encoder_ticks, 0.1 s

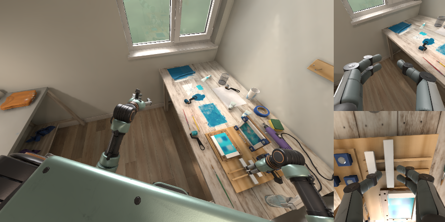R joints -11 42 101 42 -87 -112, 372 -431 72, 0 1 -100, -50 87 0, 31, tips 0 -25 145, 12 24 147, -12 24 146. L joints -5 8 128 0 -63 88, 559 271 295, 87 6 -49, -3 -98 -17, 34, tips 0 26 145, 12 -25 146, -12 -25 146. Torso joints 812. Base. Head 14 52. Camera 125 17 787, 60 15 -79, 24 -97 0
1925,2529,3201,2522,1055,771,31,0,-25,145,12,24,147,-12,24,146,1994,2143,3506,2052,1335,3049,34,0,26,145,12,-25,146,-12,-25,146,812,0,0,2048,2208,2639

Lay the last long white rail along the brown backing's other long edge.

1928,2510,3183,2505,1064,758,31,0,-25,145,12,24,147,-12,24,146,1994,2143,3506,2052,1335,3049,34,0,26,145,12,-25,146,-12,-25,147,812,0,0,2048,2207,2639
